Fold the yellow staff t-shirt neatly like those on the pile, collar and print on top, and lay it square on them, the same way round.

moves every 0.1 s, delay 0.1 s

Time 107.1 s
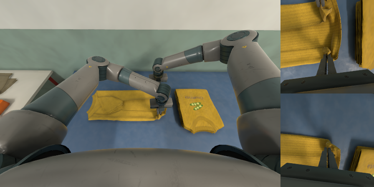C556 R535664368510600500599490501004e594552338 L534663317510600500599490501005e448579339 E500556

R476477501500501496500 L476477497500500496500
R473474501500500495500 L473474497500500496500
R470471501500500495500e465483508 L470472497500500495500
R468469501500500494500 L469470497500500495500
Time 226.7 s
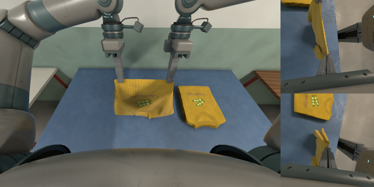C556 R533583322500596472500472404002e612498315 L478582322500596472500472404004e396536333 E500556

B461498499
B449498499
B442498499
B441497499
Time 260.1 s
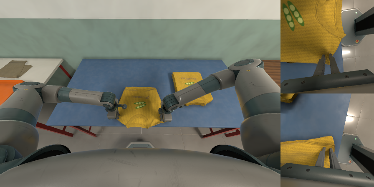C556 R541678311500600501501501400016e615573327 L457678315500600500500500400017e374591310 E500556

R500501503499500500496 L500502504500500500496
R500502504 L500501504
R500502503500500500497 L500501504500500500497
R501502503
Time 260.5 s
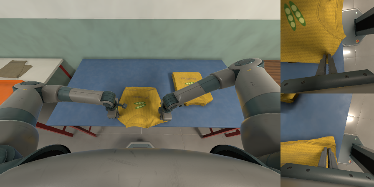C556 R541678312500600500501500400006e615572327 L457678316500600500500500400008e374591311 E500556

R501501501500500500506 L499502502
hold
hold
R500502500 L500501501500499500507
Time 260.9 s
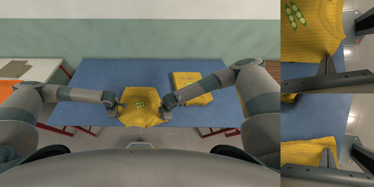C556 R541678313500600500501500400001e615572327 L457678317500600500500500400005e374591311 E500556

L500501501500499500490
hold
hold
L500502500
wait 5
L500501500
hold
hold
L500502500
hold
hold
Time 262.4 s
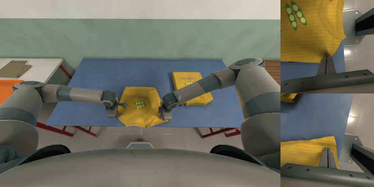C556 R541678313500600500501500400001e615572327 L457678317500600500501500400004e374591311 E500556

hold
L500501500
hold
hold
L500502500
hold
hold
hold
hold
L500501500
hold
hold
L500502500
hold
hold
hold
hold
hold
L500501500
hold
hold
L500502500
hold
hold
hold
hold
hold
L500501500
hold
hold
L499502500
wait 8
L500501500
hold
hold
R500499500
R501498500500500500507
R501496499
R501495499500500500508
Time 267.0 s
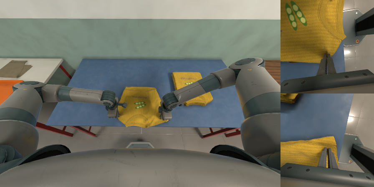C556 R541677313500600500501500400006e615572327 L457678317500600500501500400004e374591311 E500556

R500494498501500500500
R500495498502500500514
R500496496503500500500
R500498494504500500512
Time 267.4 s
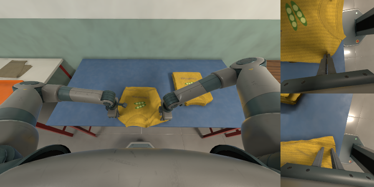C556 R541676313500600501501501400028e616571327 L457678317500600500501500400004e374591311 E500556

R500499493505500500500
R500499493505500500500
R500501495
R500503496
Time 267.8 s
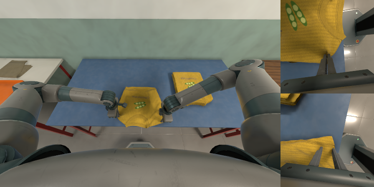C556 R541676311500600506501506400040e616573326 L457678317500600500501500400004e374591311 E500556

R500505497
R500505497
hold
R500501499
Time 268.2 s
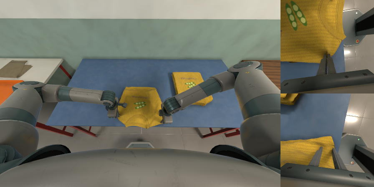C556 R541677310500600507501507400040e616575326 L457678317500600500501500400004e374591311 E500556

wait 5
R500501499
R500502499
R500503499
R500503499
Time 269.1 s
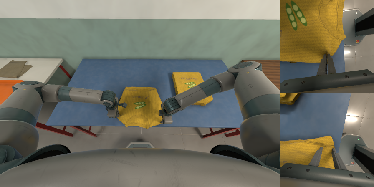C556 R541678310500600507501507400040e616576326 L457678317500600500501500400004e374591311 E500556

R500503499
hold
hold
hold
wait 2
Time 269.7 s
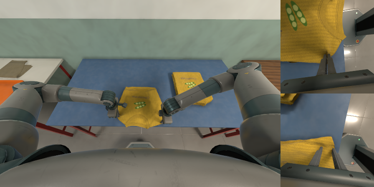C556 R541678311500600507501507400040e616576326 L457678317500600500501500400004e374591311 E500556

R500502499
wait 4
R500502500500500500492
R500502501
R500502502499500500490
R500502502
R501502502499500500493
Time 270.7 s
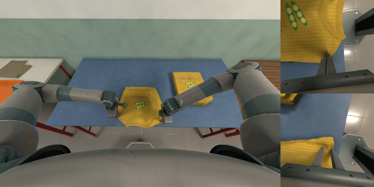C556 R541678311500600508501508400029e616576326 L457678317500600500501500400004e374591311 E500556

R501502503
R501502503500500500495
R501502503
R501503503500500499494
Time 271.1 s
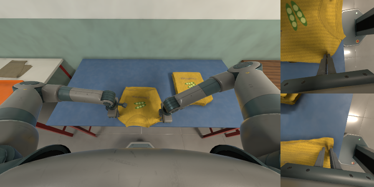C556 R541678312500600507501507400019e616575326 L457678317500600500501500400004e374591311 E500556

R501502504
R501502504500500500495
R501503504
R501503503500500500495
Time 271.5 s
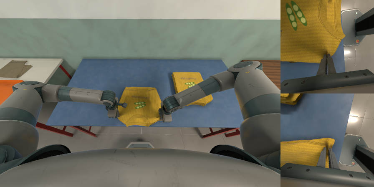C556 R541678313500600507501507400010e616575326 L457678317500600500501500400004e374591311 E500556

R501502503500500500495
R501502503
hold
hold
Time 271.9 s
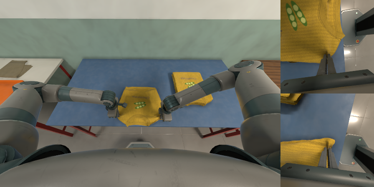C556 R541678314500600507501507400006e616574326 L457678317500600500501500400004e374591311 E500556

R500502500500500500490
hold
R500503500
hold
R501502500
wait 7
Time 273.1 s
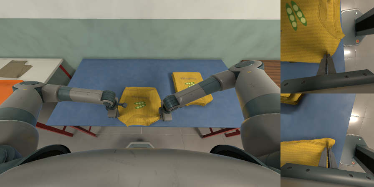C556 R541678315499600507501507400005e616574326 L457678317500600500501500400004e374591311 E500556

hold
R500499501 L500497501
R500495502499500499500 L500493503
R500491503498500499500 L500489504
R500488503497501499500 L500485505
R500485504497501500500 L500483505
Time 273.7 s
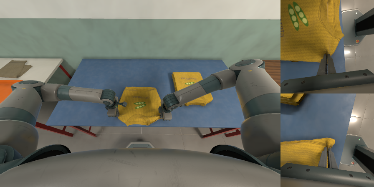C556 R541676315500600505501505400005e616573326 L457676318500600500501500400004e374590311 E500556

R500483505497500500500 L500481505
R500481506497500500500 L500479507500501501500
R500479508497500500500 L501477509
R500476511e500475504 L501475512
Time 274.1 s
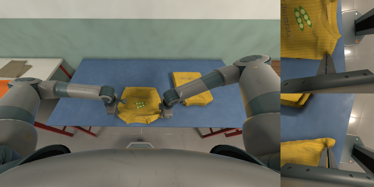C556 R541671317500600502501502400005e617568327 L457670320500600500501500400004e373586312 E500556

R500474514 L500474514
R500470518499500500500 L500471518
R500468521 L500469521
R500465526 L500467525
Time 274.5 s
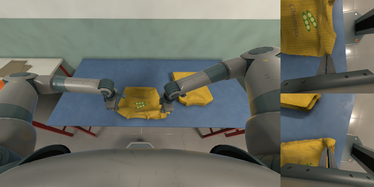C556 R541662322500600500500500400005e617560327 L457662325499600500500500400004e374581315 E500556

R500463529 L500465528
R500461533 L501464531
R500460536 L501463533
R500459538e498468500 L501462535
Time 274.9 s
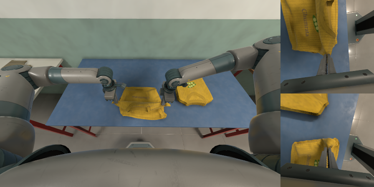C556 R541651332500600500500500400005e618551327 L457651335499600500500500400004e374574317 E500556

R500459539 L500462537
R499459540 L500462538e507473511
R499460540 L500462538
R500461540 L500463538
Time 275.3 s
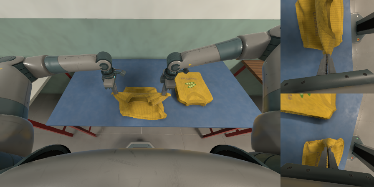C556 R541638345500600500500500400005e618541327 L457639347499600500500500400004e376566321 E500556

R500462540 L500464538
R500465540 L500467538
R500468540501500499500 L501470537
R500472538e486487506 L501474536
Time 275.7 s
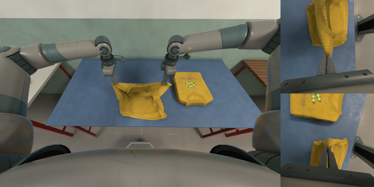C556 R540626358500600500500500400005e616534327 L457628359499600500500500400004e379558324 E500556

R500475537e485490507 L500478534
R499479534e485492507 L500481532
R500483532e486496507 L500483530
R500485530e486498507 L500486528
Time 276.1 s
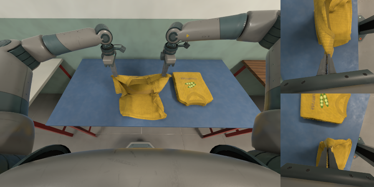C556 R540618370501600500500500400005e612531329 L457621371499600500500500400004e383554327 E500556

R500487528e486498507 L500488526
R500489525 L500489523
R500490522 L500491521
R500492519 L500493518501500500500
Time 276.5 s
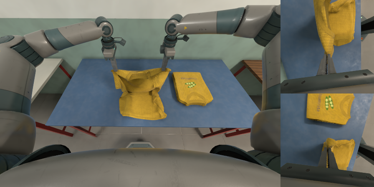C556 R540614379501600500500500400005e608529330 L457617379499600500500500400004e387552329 E500556

R500493517 L500494516
R500494515 L500494514
R500495513 L500495513
R500496509
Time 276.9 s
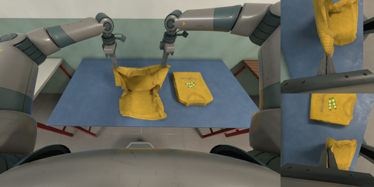C556 R540612385501600500500500400005e605529332 L457615385499600500500500400004e390551331 E500556

hold
hold
L500498499
hold
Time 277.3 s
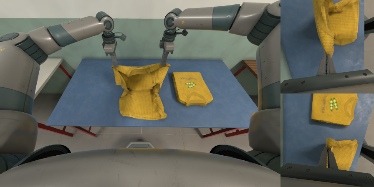C556 R540612387501600500500500400005e604529332 L457615387499600500500500400004e391551331 E500556

hold
L500499499
hold
hold
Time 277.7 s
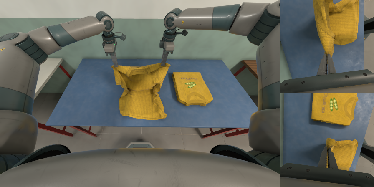C556 R540612387501600500500500400005e604529332 L457615387499600500500500400004e391551331 E500556

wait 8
L500498498
R501494496 L500494497
R501489494 L500488495
R501483493 L500483493
R500480491 L500480491500500499500
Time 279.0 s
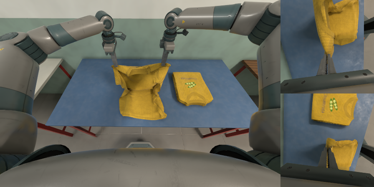C556 R540611387501600500500500400005e604529332 L457614386499600500500500400004e391550331 E500556

R500478490e500494499 L500478490e498488499
R500476489499500501500e502489496 L499476489
R500473488 L500474488499500500500
R501471487 L500471487
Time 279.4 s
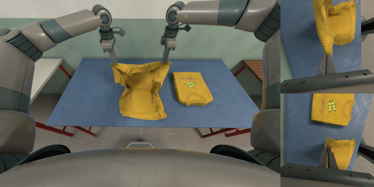C556 R540604384501600500500500400005e606525331 L456607384500600501500501400004e389547330 E500556

R501468485 L500467485
R501464483 L500463483
R501460481 L500460481
R500457479 L499457479
